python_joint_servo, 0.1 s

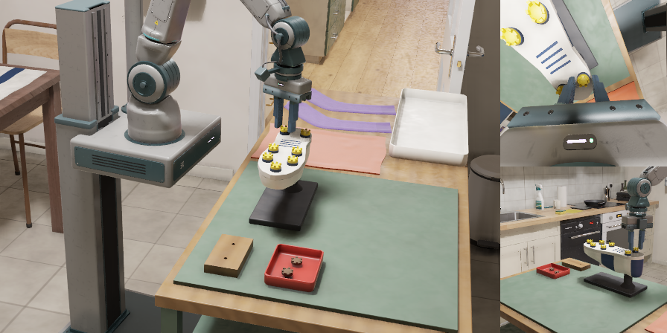R joints -2 10 -17 117 4 53 -86, 457 -92 1066, 0 0 -100, -94 35 0, 30. Torso joints 548. Base. Camera 940 -1707 1712, -30 86 -41, 94 35 4
arm.servo_j([-0.032, 0.180, -0.289, 2.034, 0.065, 0.933, -1.499])
arm.gripper.move(0.030)
torso.move(0.548)
base.move(0.000, 0.000, 0.000)

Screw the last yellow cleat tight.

arm.servo_j([0.030, 0.176, -0.220, 2.035, 0.047, 0.929, -2.006])
